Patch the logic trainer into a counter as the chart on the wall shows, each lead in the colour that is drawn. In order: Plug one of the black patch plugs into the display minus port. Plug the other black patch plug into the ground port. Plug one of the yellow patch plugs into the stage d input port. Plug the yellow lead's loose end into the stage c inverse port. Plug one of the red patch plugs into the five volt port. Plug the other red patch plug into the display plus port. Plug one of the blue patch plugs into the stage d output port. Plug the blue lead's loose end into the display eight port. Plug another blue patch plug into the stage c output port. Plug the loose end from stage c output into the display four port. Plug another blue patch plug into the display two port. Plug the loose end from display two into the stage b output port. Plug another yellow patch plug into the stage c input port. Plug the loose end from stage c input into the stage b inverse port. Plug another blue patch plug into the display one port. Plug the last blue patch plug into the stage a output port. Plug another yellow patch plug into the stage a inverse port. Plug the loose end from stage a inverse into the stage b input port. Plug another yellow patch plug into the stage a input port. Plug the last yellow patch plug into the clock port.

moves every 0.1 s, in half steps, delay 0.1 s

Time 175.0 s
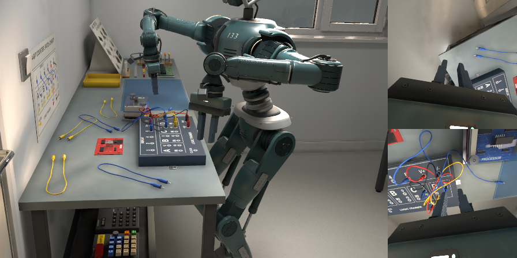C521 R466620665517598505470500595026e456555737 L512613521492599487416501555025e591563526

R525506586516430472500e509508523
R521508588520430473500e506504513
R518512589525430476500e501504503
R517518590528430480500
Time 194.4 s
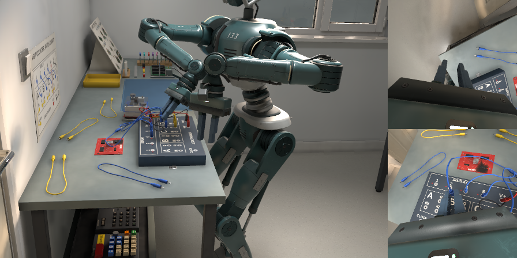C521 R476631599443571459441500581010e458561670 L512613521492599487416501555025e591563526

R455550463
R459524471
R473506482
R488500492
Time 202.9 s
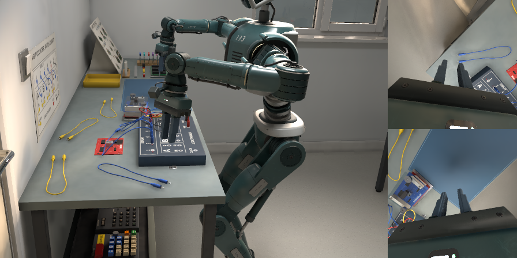C521 R473613738486599510554499584026e551564765 L480613521488599490441501581025e553563496

B492539430
B492538432
B492537435
B492534439
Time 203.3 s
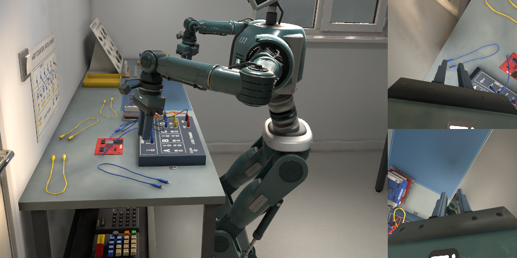C521 R499613740489599512570499571026e581564751 L463613526486599493458501591025e530563487

B493531445
B494526452
B495522459
B495518466
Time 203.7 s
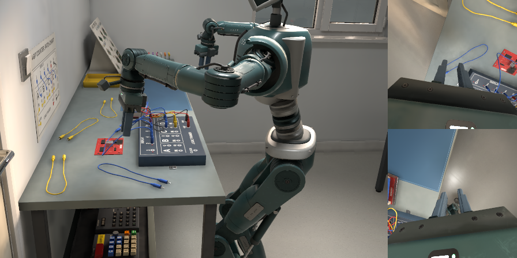C521 R520613738491599514580499560026e601564737 L450613532485599495473501596025e512563484

B496514475
B497509485
B499504494
hold
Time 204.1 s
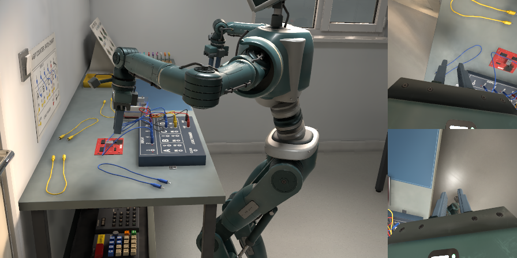C521 R528613736492599515584499555026e607564731 L446613535485599496479501598025e505563483

hold
L498506518502494494500
L493512539505486489500
L488520576507474478500
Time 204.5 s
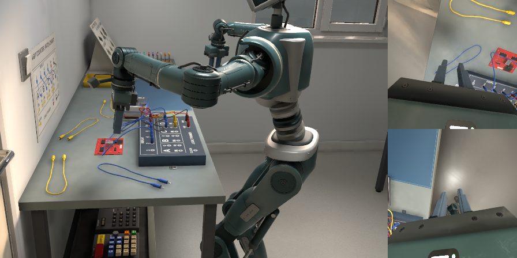C521 R528613736492599515584499555026e607564731 L445614537488599496476501597025e502560485

L484524604511462469500
L480522628515458467500
L477514636519456467500e416468598
L475506642521456468500e423486602
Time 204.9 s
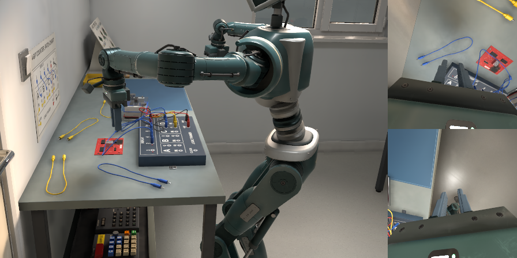C521 R528613736492599515584499555026e607564731 L441619563512599507448500586025e483552503

L475502642523458469500e436502597
L474502644526458472500e447514590
L471502644528456476500e458518585
L470506643529458478500
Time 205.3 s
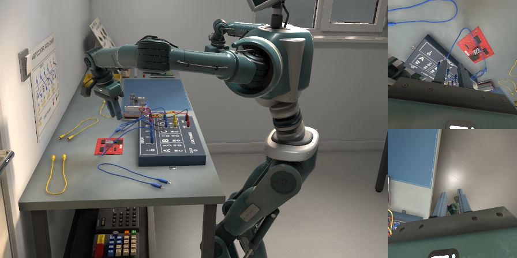C521 R528613736492599515584499555026e607564731 L437619589525593526428501569025e472554523

L468516642530458479500
L469532638531460482500
L469548630530462487500
L471570613527468492500
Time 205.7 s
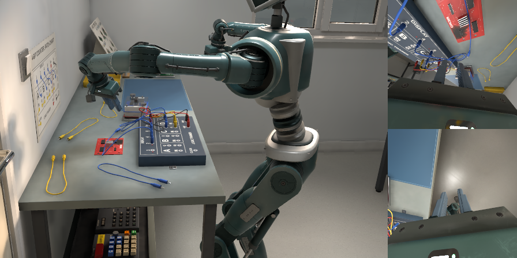C521 R528613736492599515584499555026e607564731 L431624618527581551411501546025e466564539

L474588593523472494500
L481594564517480497500
L485586541511488498500
L491564518506494499500
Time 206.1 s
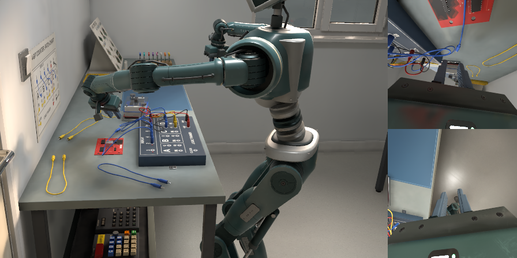C521 R528613736492599515584499555026e607564731 L427642635521572566405501530025e467580551

L496540507502496501500
L497518501
hold
hold
